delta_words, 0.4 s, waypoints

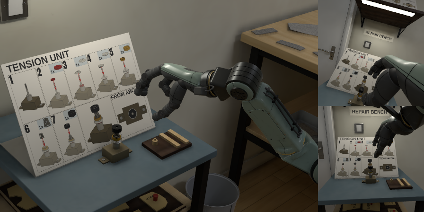R 28 637 1141, -56 82 10, -50 -44 75, 61, tips 19 16 148, 31 96 150, 8 96 150, -13 49 79. Base. Camera 850, 4 49 87, 100 -8 0

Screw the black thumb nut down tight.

done
